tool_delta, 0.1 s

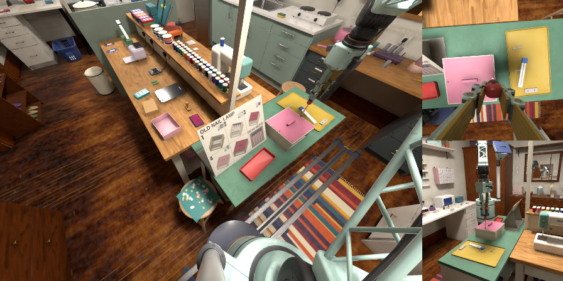R 568 495 625, 0 100 0, 92 0 39, 31. Base. Camera 1565, 0 83 55, 100 0 0

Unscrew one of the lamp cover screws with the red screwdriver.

R500499502500500457469 B500500500
